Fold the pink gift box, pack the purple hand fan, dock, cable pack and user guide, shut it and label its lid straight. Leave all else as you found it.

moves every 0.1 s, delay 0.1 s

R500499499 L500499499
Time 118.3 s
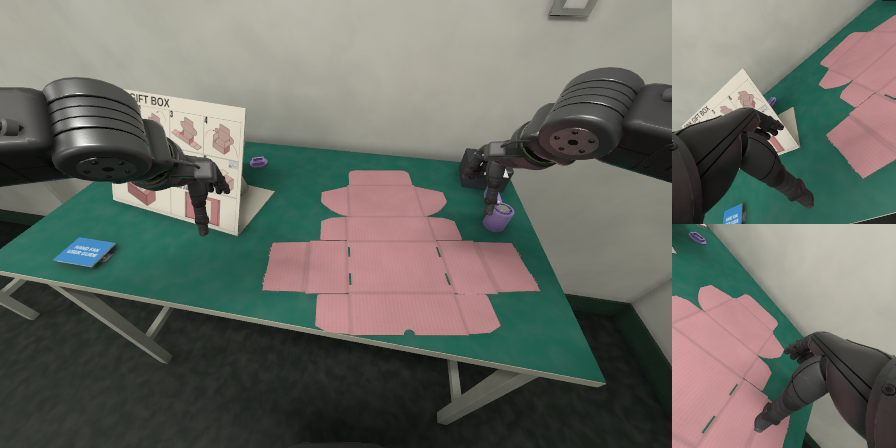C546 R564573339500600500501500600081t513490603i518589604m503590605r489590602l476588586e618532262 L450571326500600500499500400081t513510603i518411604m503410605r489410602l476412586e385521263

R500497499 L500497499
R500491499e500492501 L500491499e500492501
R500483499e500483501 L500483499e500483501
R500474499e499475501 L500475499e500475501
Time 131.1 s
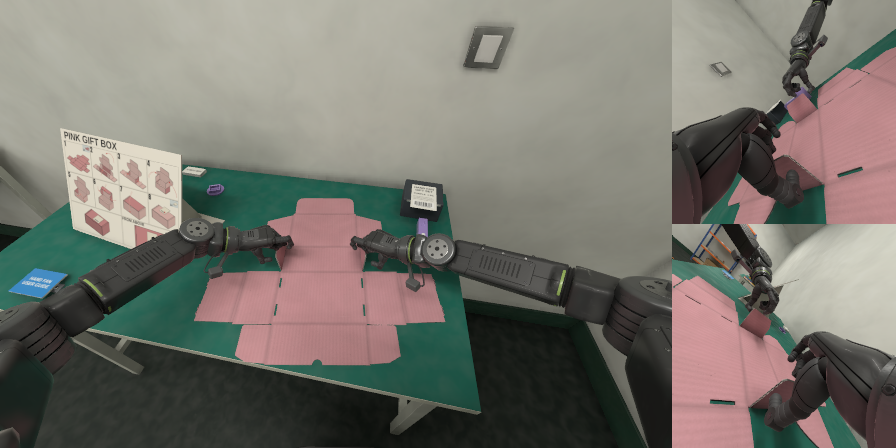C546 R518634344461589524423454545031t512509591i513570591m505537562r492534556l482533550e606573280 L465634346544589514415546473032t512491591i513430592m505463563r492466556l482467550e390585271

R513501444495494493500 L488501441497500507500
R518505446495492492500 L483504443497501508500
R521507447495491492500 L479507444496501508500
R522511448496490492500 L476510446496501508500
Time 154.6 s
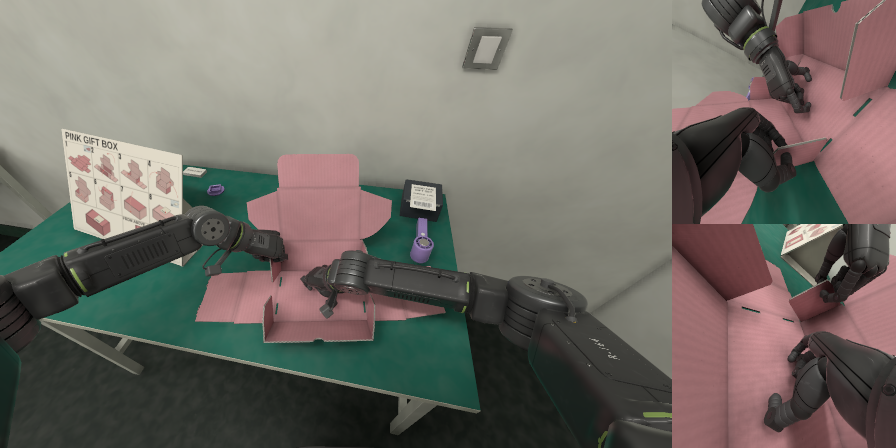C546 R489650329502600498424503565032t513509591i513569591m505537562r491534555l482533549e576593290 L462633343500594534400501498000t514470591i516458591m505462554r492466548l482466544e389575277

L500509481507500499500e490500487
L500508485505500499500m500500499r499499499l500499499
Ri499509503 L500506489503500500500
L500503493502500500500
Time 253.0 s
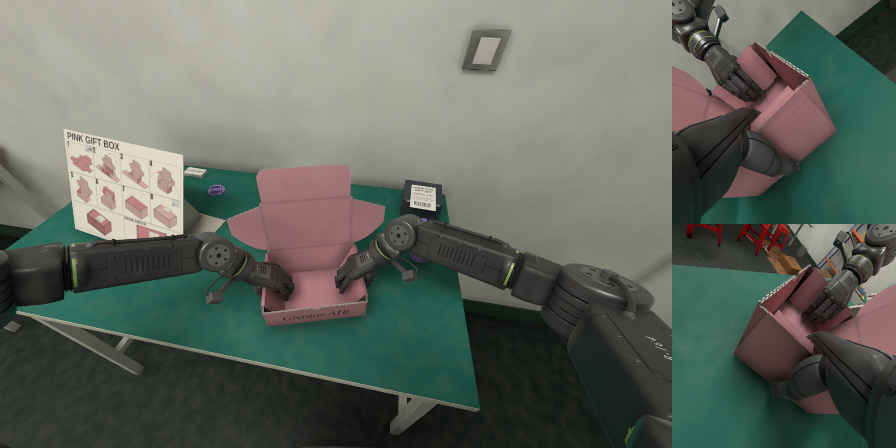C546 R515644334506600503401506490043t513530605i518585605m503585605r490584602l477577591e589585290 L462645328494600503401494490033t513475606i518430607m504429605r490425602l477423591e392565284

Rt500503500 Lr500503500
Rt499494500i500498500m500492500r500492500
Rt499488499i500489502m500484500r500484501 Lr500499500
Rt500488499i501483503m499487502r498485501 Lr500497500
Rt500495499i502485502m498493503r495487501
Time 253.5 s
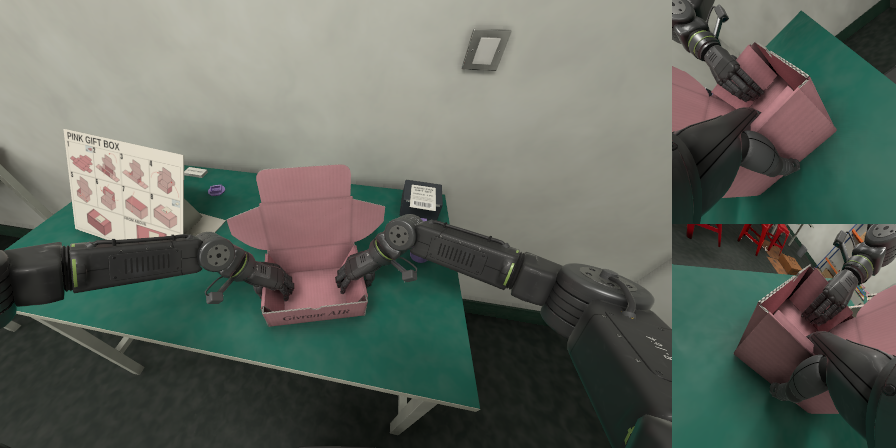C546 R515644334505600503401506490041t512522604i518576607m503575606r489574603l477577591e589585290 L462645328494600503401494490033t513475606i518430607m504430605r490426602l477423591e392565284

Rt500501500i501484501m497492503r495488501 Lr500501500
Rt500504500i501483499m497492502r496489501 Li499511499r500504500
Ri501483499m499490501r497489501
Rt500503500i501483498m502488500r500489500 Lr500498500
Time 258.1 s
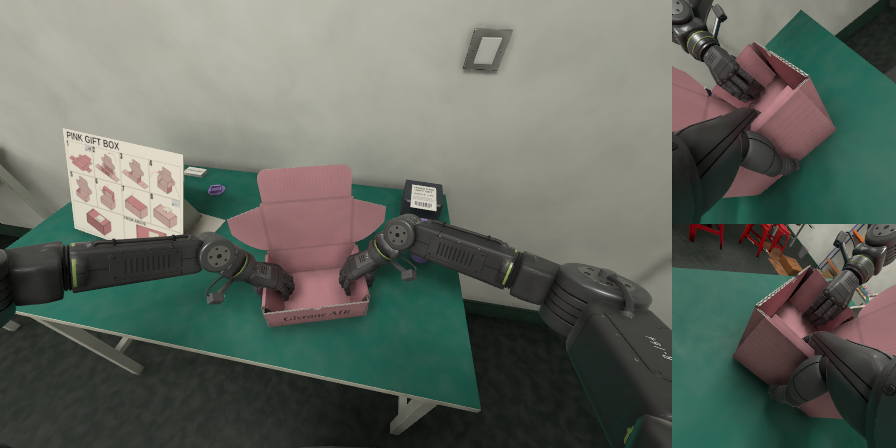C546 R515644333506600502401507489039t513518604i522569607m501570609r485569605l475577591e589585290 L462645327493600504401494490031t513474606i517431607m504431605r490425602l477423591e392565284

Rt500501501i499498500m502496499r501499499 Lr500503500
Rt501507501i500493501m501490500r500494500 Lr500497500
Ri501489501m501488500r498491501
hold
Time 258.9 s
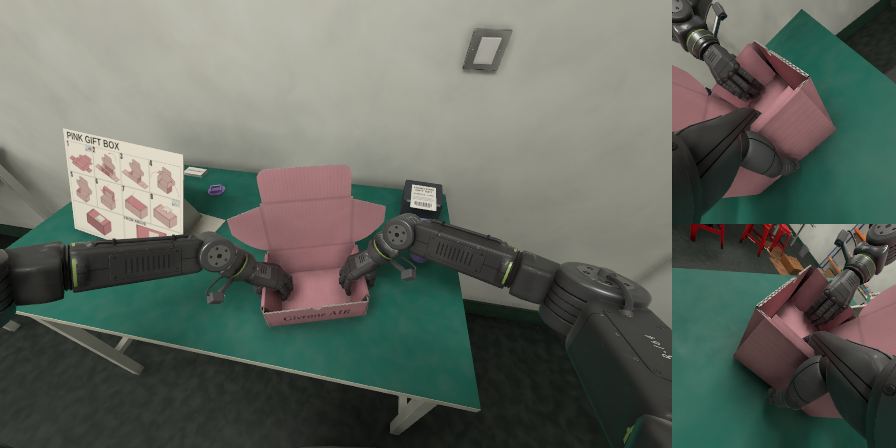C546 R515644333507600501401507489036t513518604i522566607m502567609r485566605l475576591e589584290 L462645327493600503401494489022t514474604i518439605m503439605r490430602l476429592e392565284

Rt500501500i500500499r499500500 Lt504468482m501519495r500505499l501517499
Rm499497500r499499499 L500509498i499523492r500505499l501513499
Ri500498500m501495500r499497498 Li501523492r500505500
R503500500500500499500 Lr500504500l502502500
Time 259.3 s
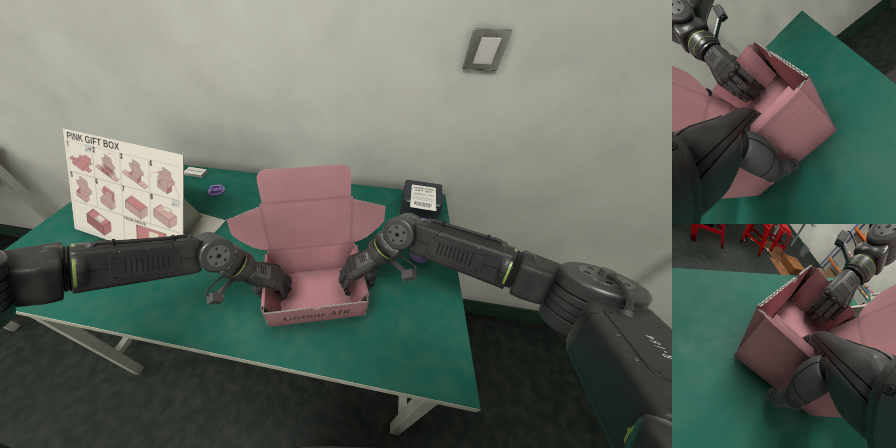C546 R515644333507600501401507489036t513519604i522568606m500568610r485567605l475577591e589584290 L462645327494600503401495490020t514474604i517441605m504441606r490436601l475446592e392565284

R503497500500501498500 Lr500504500l502503500
R503494500500501497500 Lr500504500
R502492500500501497500
R502491501500500496500i500498501m502498499r500500501 Lr500504500l501504499
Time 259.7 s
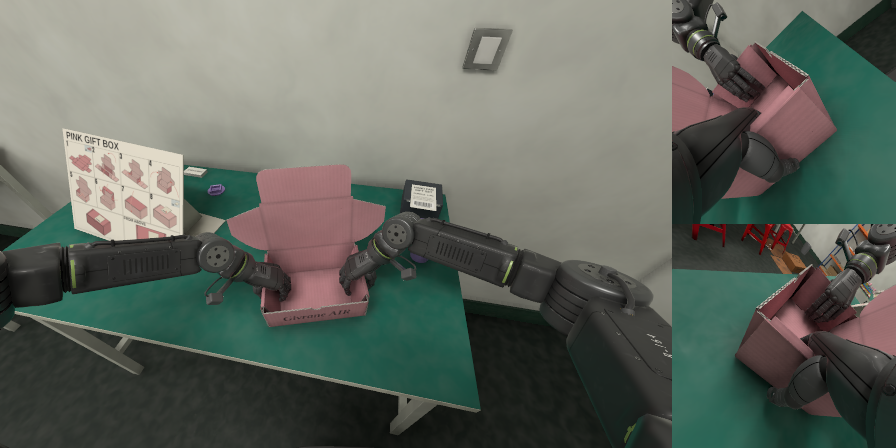C546 R515643333510599501401510489036t513519604i522568607m501568610r485566604l475577591e589583290 L462645327495600504401495490020t514475604i518442605m504442606r490441601l476446592e392565283

R502492501501500496500i500497501m503497498r501499502
Ri499495501m503496498r501498502
Ri499494501m502494498r501497502 Lr500504499
Ri499493500m500494499r500496500
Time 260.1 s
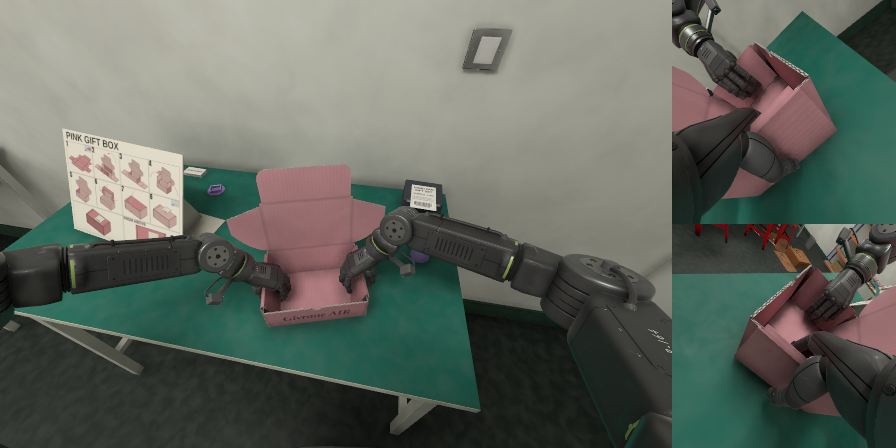C546 R515640333514599502402514489035t513519604i522567608m503568609r486567606l475577591e588581291 L462645327495600504401495490020t514475604i518442605m504442606r490442602l476446592e392565283

Ri499493499m499494500r499495499
Ri500500499m497494501r497498498
Rt500502500i496508498m499500497r501507498
Rt501514500m500504497r504507497
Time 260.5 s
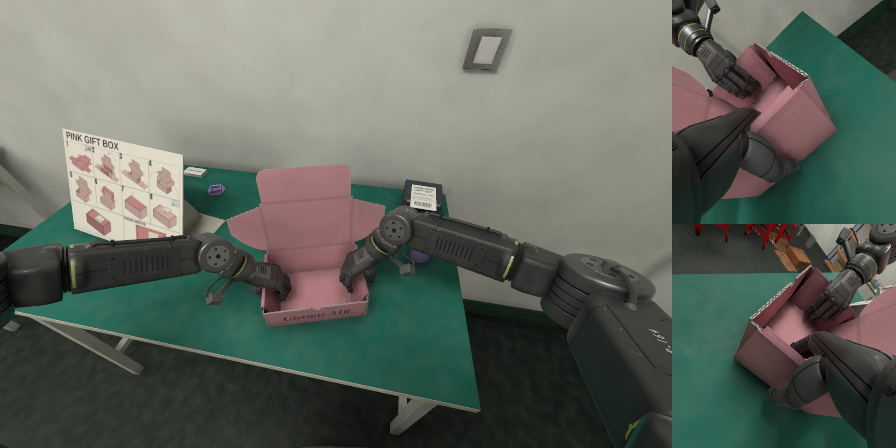C546 R515640333514599502402514489034t513519604i521566608m502566609r485565605l475577591e588581291 L462645327495600504401495490020t514475604i518442605m504442606r489443601l476447592e392565283

Rt501513500i497491498m502490497r505491498
Ri500491501m501491501r501488500
Ri501492501m500493502r499490501
Rt500503500i501492501r499490500
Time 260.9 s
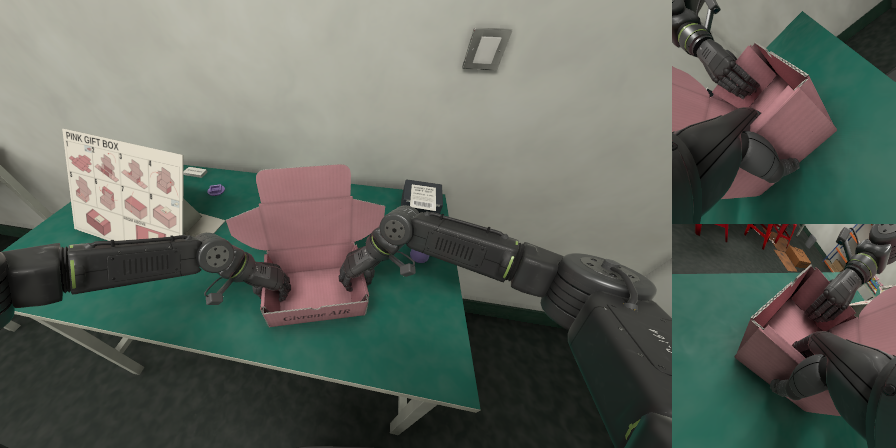C546 R515640333514599502402514489021t514531605i518564607m503564608r488563604l477577591e588581291 L462645327495600504401495490020t514475604i518442605m504442606r489443601l476447592e392565283

Rt500506498i502492500r499488499
Rt500510496i502492500m500497500
Rt500512496i501491500m500497500r500489498
Rt500514495m500496500
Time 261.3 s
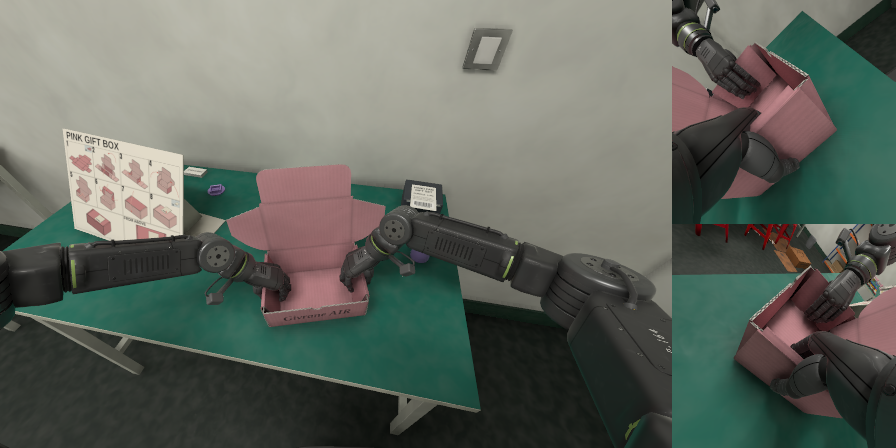C546 R515640333514599502402514489019t513531605i521562608m502563609r486561605l476577591e588581291 L462645327495600504401495490020t514474604i518442605m504442606r489443601l476447592e392565283

Rt500516494i499491499
Rt500517493
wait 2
R502500501499501501500e501497501
R502500501499501502500
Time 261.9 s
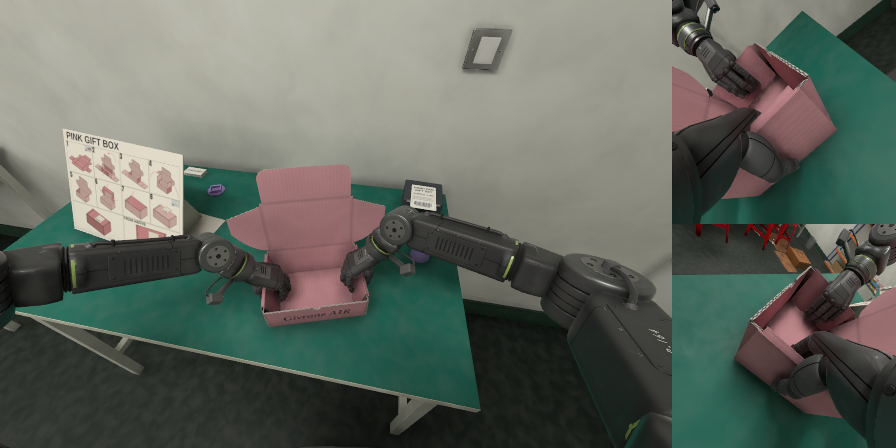C546 R515640333513599502402514489018t513532604i521562608m502563609r486560605l476577591e588581291 L462645327494600504401495490020t514474604i518442605m504442606r489443601l476447592e392565283

R502500501499500503500
R502500501500500504500
R502500500500500504500
R502499500500501504500
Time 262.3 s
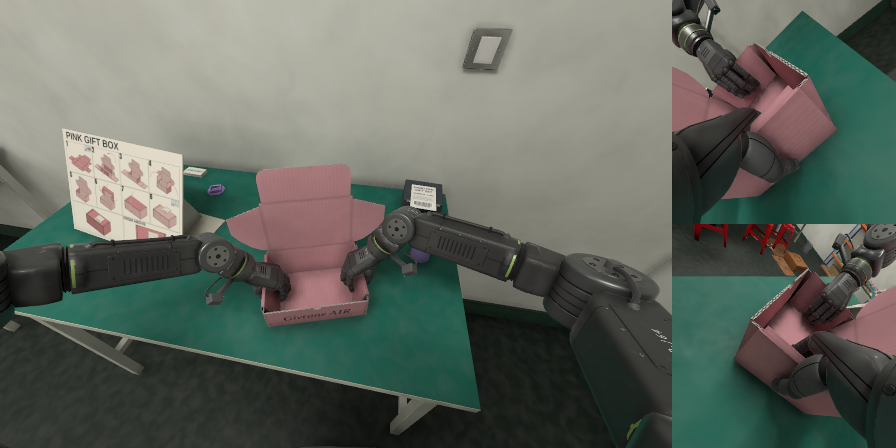C546 R515640333509600501401509489018t513532604i521561608m502563610r486561605l476577591e589582290 L462645327494600504401495490020t514474604i518442605m504442606r489443601l476447592e392565283

R502499501500501504500
R502499501499501504500
hold
hold
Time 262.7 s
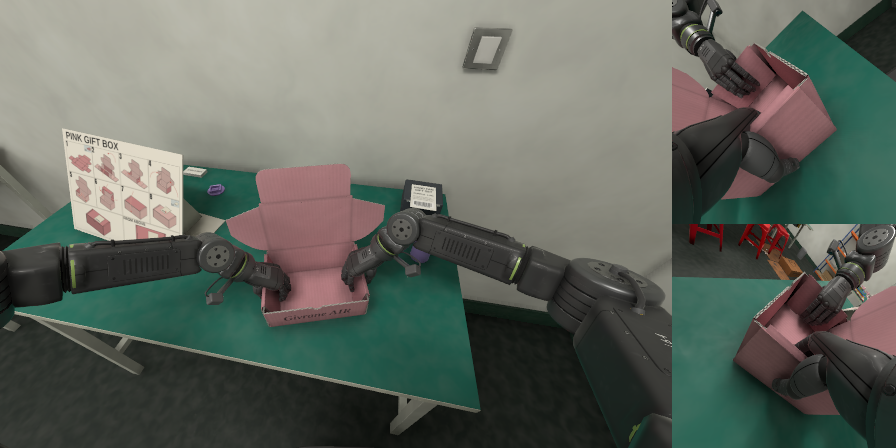C546 R515640333504600501401504489017t512532604i520561608m502563610r486561606l476577591e590583289 L462645327494600504401495489020t514474604i518442605m504442606r489443601l476447592e392565283

hold
R501499500500500502500
R501499500500500504500
R500498500500500506500
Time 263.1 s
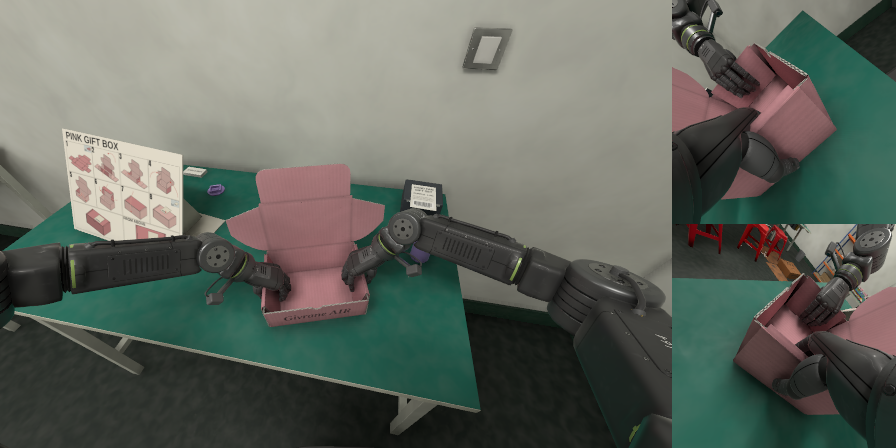C546 R515640333503600500401503489017t512532604i520561608m502563610r486561606l476576591e591583289 L462645327494600504401495489020t514474604i518442605m504442606r489443601l476447592e392565283

R500498500500501506500
R500498500499501506500
R500499500499500506500t498502500
R500498500499500506500t499505499
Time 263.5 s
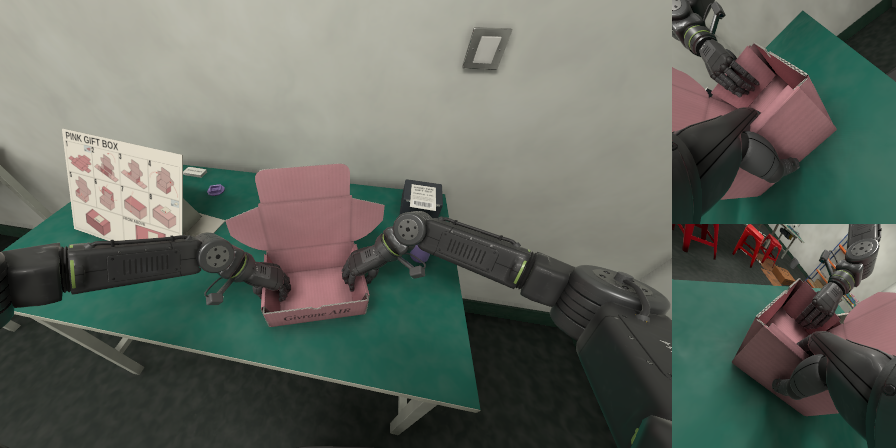C546 R515640333496600500401496489017t511532604i521561608m502562610r486561605l476576591e592585287 L462645327495600504401495489020t514474604i518442605m504442606r489443601l476447592e391565283

R500499500500500505500t500508498m500497500
Rt501514495m500496500
R501500500500500502500t501517494i500493499m500496500
Rt502518493m500495500
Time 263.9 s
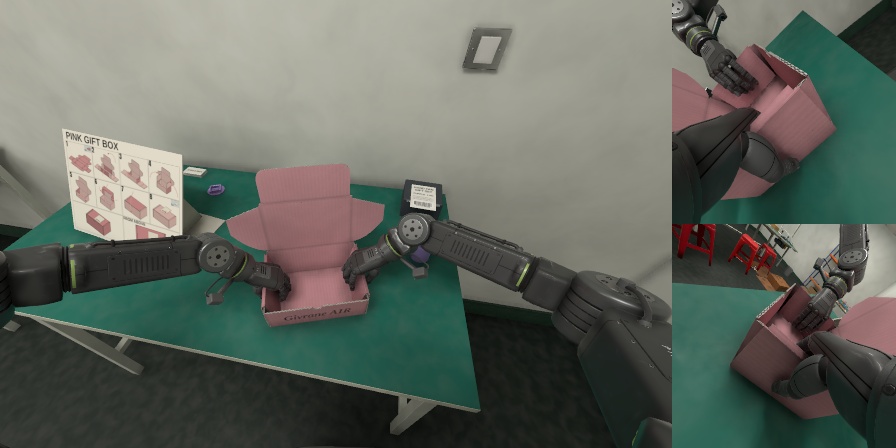C546 R515640333490600499401490489017t511530605i521559608m502560610r486559605l475576591e592586286 L462645327494600504401495489020t514474604i518442605m504442606r489443601l476447592e392565283

hold
hold
Rt499504499
Rt499506498 L499508498
Rt500510497 L499507498
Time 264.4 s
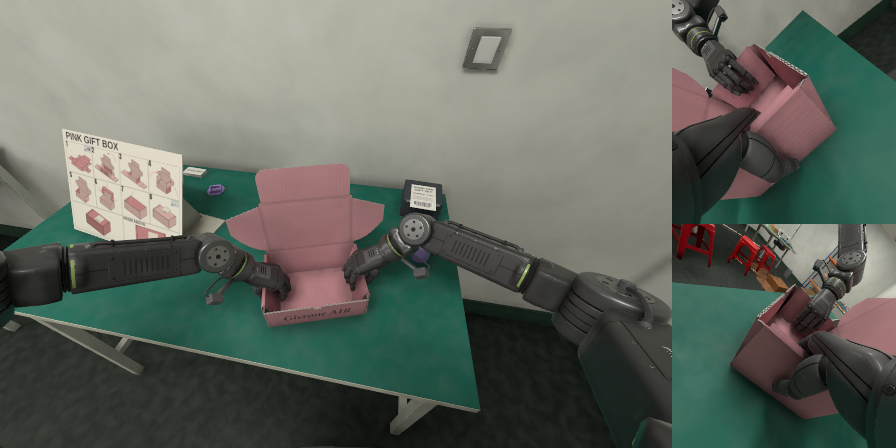C546 R515640333489599499401489489017t511529605i521558608m502559610r486558605l475576591e592586286 L462645327494600504401495489019t514474604i518442605m504442606r489443601l476447592e392565283

Rt501516495 L499506498
Rt502519493
Rt502521492 L499505498
hold
L499504498
hold
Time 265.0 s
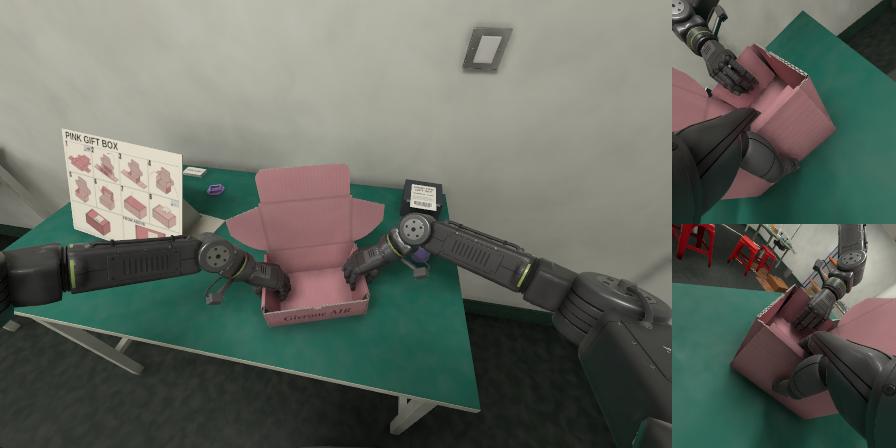C546 R515639332489599499401489489015t511530605i521558608m502559610r486558605l475576591e592586286 L462645327494600503401495489019t514474604i518442605m504442606r489443601l476447592e391565283

hold
L499504498
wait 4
L499503497
hold
L499502498
L499501498
L499500498
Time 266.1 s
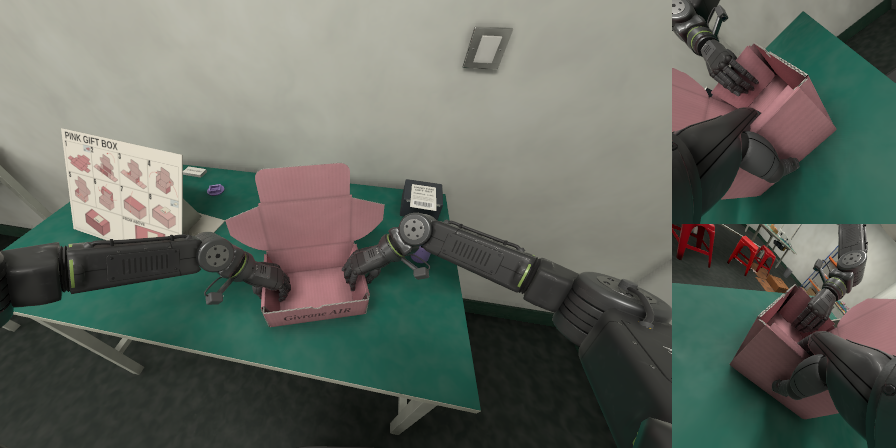C546 R515639332489599499401489489015t511530605i521558608m502559610r486558605l475576591e593586285 L462644327494600503401495489019t514474604i518442605m504442607r489443601l476447592e391565282

hold
hold
hold
Lt497491500i500507500m499510499r500510500
Lt497490501i500508500m499511498r500511498
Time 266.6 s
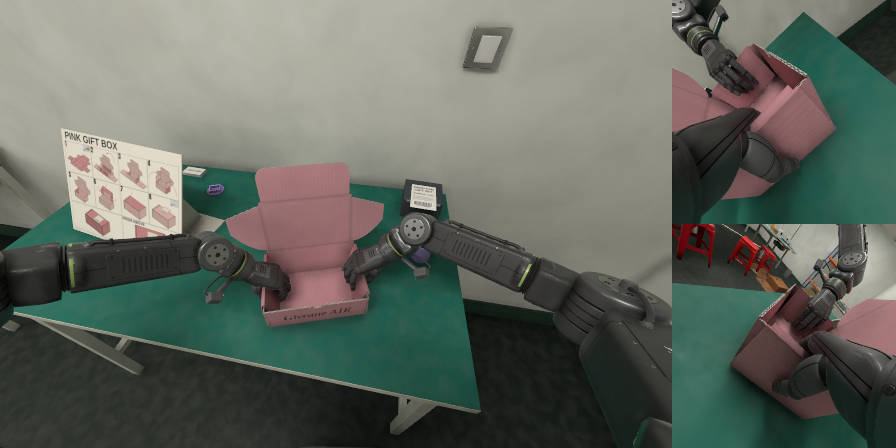C546 R515639332489599499401489489015t511530605i521558608m502559610r486558605l475576591e593586285 L462644326494600502401495489020t514474604i518442606m504442607r489443602l476447592e391565282

hold
Lr501509497
Lt500488498m501511498
L498502499i500508499l501502500
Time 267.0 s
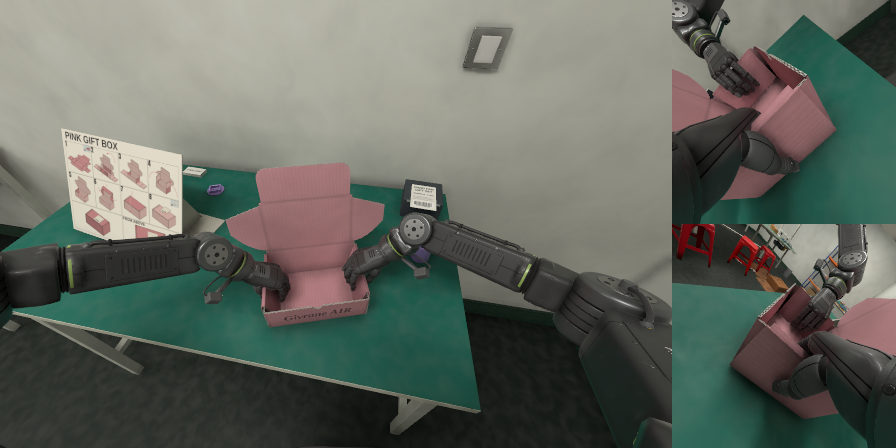C546 R515639332489599499401489489015t511530605i521558608m502559610r486558605l475576591e593586285 L462644326496600502401496490021t512476607i518441607m502442608r488444603l476447592e391565282

Lm500511498
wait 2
R499499499500501496500
R498499499501501492500
R498498499501500489500
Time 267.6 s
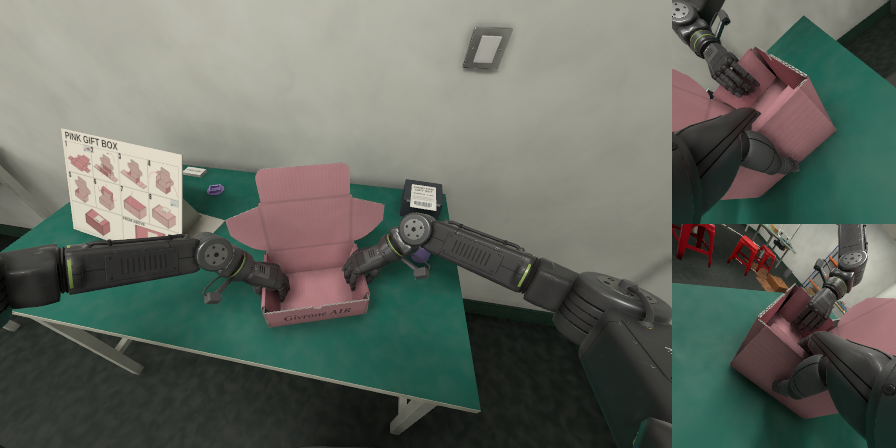C546 R515639332492600499401492489015t511530605i521558608m502559610r486558605l475576591e592585286 L462644326496600502401496490021t512475607i518441607m502442609r488444603l476447592e391565282

R498498499502500489500
hold
R499499499501500496500
hold
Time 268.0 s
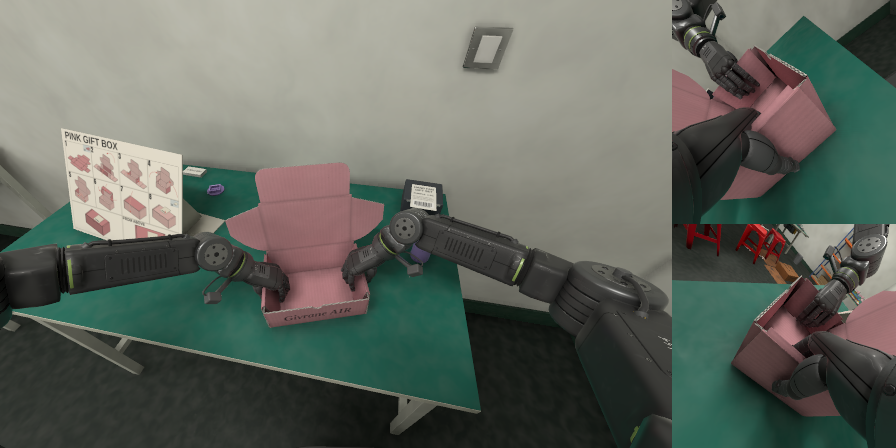C546 R515639332503600501401503489016t511530605i521558608m502559610r486558605l475576591e591582288 L462644326496600502401496490021t512475607i518441607m502442609r489444603l476447592e391565282

R500499499
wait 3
R501499499 L497502499
R503499499 L496502499
hold
hold
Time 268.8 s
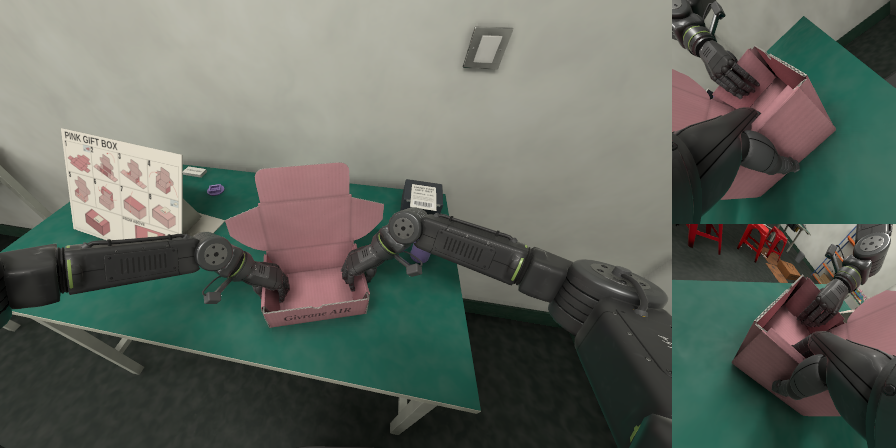C546 R515639332503600501401503488016t511531605i521559608m502560610r486558605l475576591e591582288 L462644326496600501401496490021t512475607i518441607m502442609r488444603l476447592e391565282

hold
R503499500 L495502498
R504499500 L494502498
hold
R504500500t499501500 L495502499
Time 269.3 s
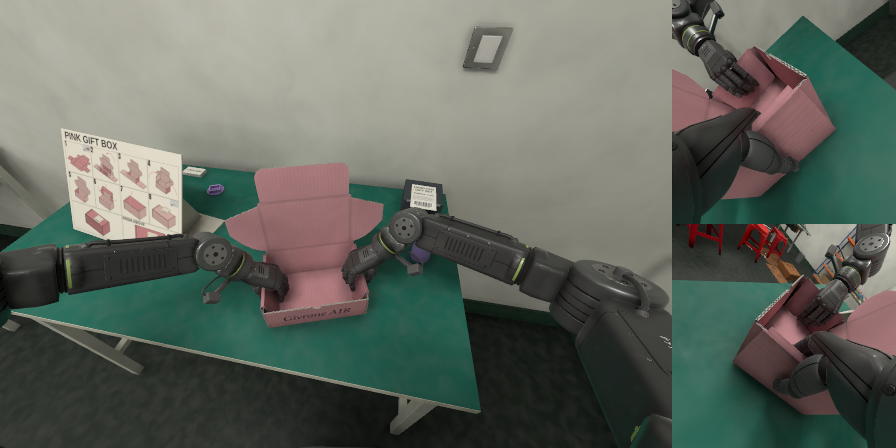C546 R515639332503600501401503488015t511533604i522560608m502562611r486560605l475577591e591582288 L461644326495600501401496490020t512474607i518441607m502442609r488444603l476447592e391565282

hold
R504500500500501499500t500502499
Rt501505497
hold
R505500500t501506497 L494502499i500508499
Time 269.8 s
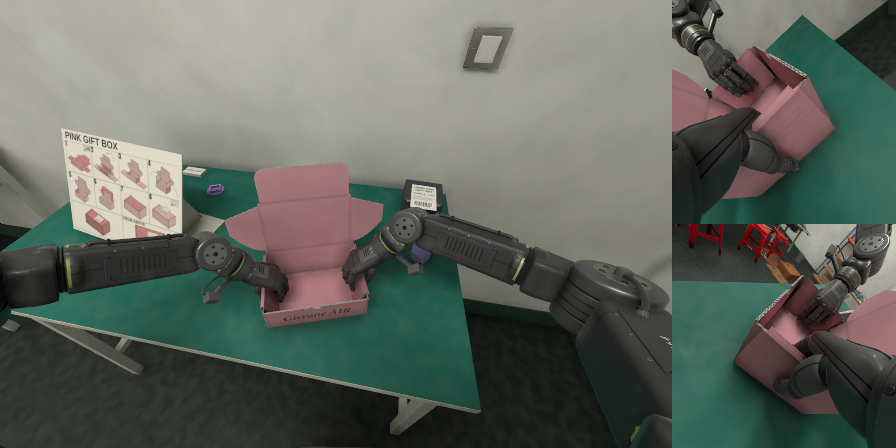C546 R515639332503600501401503488016t511532604i522561608m502562611r486560605l475577591e591582288 L461644326495600501401495490020t512474607i518441608m502441609r488444603l476447592e391565282

R507500500 L493502499
hold
hold
Li500508500
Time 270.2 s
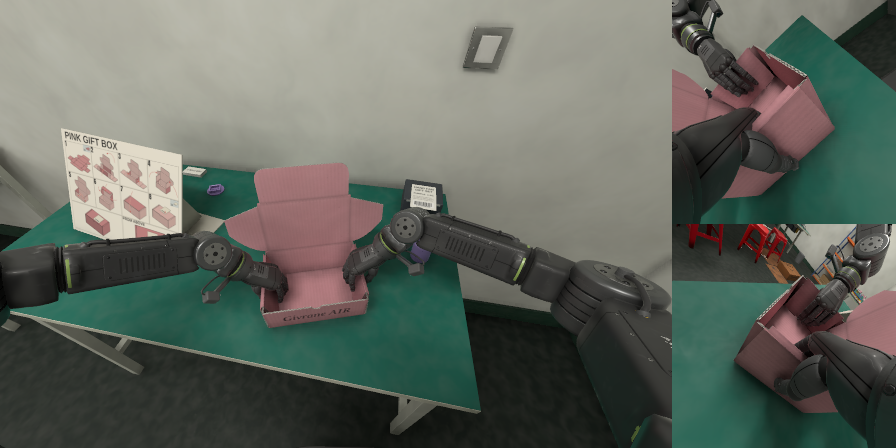C546 R516638332503600501401503488016t511534603i522562609m502563611r486562606l475577591e591582288 L461644326494600501401495490020t512473607i518440608m501441609r488443603l476446592e391565282

hold
hold
Rt501504500i497504499m501504498r504499498
Rt503515495i496496499m501495498r504489497
